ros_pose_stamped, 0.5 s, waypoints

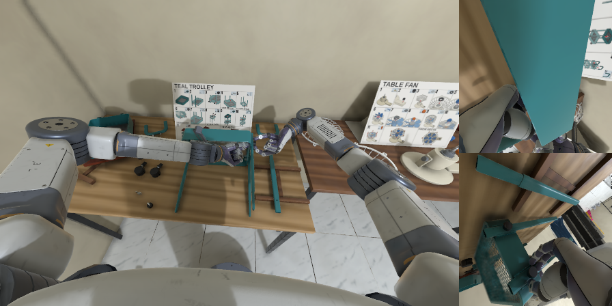R 582 -68 160, -2 100 0, -78 -2 -63, 22, tips 11 28 124, 24 67 125, 6 63 124, -11 43 56, -22 42 51. L 567 -27 156, 47 -88 3, -22 -9 97, 0, tips 17 -39 125, 17 -51 126, 6 -45 62, -10 -43 56, -22 -42 51. Base. Head 5 49. Camera 127 7 618, 65 5 -76, 8 -100 0
right_pose: {position: {x: 0.5824, y: -0.0681, z: 0.1602}, orientation: {x: -0.641, y: 0.298, z: 0.313, w: 0.634}}
right_gripper: {position: 0.0217}
right_thumb: {thumb_x: 0.0109, thumb_y: 0.0282, thumb_z: 0.1236}
right_index: {index_x: 0.0244, index_y: 0.0668, index_z: 0.1251}
right_middle: {middle_x: 0.0055, middle_y: 0.0632, middle_z: 0.1236}
right_ring: {ring_x: -0.0106, ring_y: 0.0431, ring_z: 0.0562}
right_little: {little_x: -0.0221, little_y: 0.0417, little_z: 0.0508}
left_pose: {position: {x: 0.5667, y: -0.0266, z: 0.1559}, orientation: {x: 0.691, y: 0.087, z: 0.257, w: 0.670}}
left_gripper: {position: 0.0000}
left_thumb: {thumb_x: 0.0169, thumb_y: -0.0387, thumb_z: 0.1246}
left_index: {index_x: 0.0166, index_y: -0.0513, index_z: 0.1255}
left_middle: {middle_x: 0.0063, middle_y: -0.0446, middle_z: 0.0625}
left_ring: {ring_x: -0.0100, ring_y: -0.0428, ring_z: 0.0563}
left_little: {little_x: -0.0218, little_y: -0.0416, little_z: 0.0509}
base: {forward: 0.0000, left: 0.0000, turn_left: 0.000}
head: {pan: 0.082, tilt: 0.859}

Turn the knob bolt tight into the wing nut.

right_pose: {position: {x: 0.5829, y: -0.0677, z: 0.1594}, orientation: {x: -0.699, y: 0.109, z: 0.126, w: 0.695}}
right_gripper: {position: 0.0231}
right_thumb: {thumb_x: 0.0112, thumb_y: 0.0279, thumb_z: 0.1235}
right_index: {index_x: 0.0244, index_y: 0.0669, index_z: 0.1251}
right_middle: {middle_x: 0.0055, middle_y: 0.0652, middle_z: 0.1246}
right_ring: {ring_x: -0.0103, ring_y: 0.0430, ring_z: 0.0560}
right_little: {little_x: -0.0217, little_y: 0.0417, little_z: 0.0508}
left_pose: {position: {x: 0.5666, y: -0.0274, z: 0.1556}, orientation: {x: 0.691, y: 0.087, z: 0.257, w: 0.670}}
left_thumb: {thumb_x: 0.0173, thumb_y: -0.0545, thumb_z: 0.1187}
left_index: {index_x: 0.0185, index_y: -0.0386, index_z: 0.1206}
left_middle: {middle_x: 0.0063, middle_y: -0.0446, middle_z: 0.0624}
left_ring: {ring_x: -0.0100, ring_y: -0.0429, ring_z: 0.0562}
left_little: {little_x: -0.0215, little_y: -0.0416, little_z: 0.0509}
head: {pan: 0.083, tilt: 0.859}
